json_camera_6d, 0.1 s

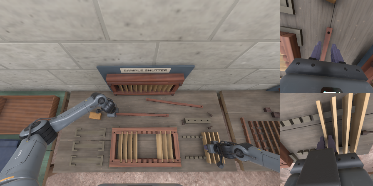R 483 389 812, 0 36 93, 100 -1 0, 15. L -197 157 890, 0 36 93, 1 -93 36, 34. Base. Head 0 69. Camera 943, 0 -36 -93
{"right": {"position": [0.483, 0.389, 0.812], "rotation": [-0.008, -0.933, 0.360, 1.000, -0.007, 0.003], "gripper": 0.015}, "left": {"position": [-0.197, 0.157, 0.890], "rotation": [-1.000, -0.010, 0.000, 0.009, -0.932, 0.362], "gripper": 0.034}, "base": [0.000, 0.000, 0.000], "head": [-0.002, 1.200]}

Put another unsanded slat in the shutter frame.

{"right": {"position": [0.483, 0.389, 0.812], "rotation": [-0.008, -0.933, 0.360, 1.000, -0.007, 0.002], "gripper": 0.000}, "left": {"position": [-0.197, 0.157, 0.890], "rotation": [-1.000, -0.010, 0.000, 0.009, -0.932, 0.362], "gripper": 0.034}, "base": [0.000, 0.000, 0.000], "head": [-0.001, 1.200]}
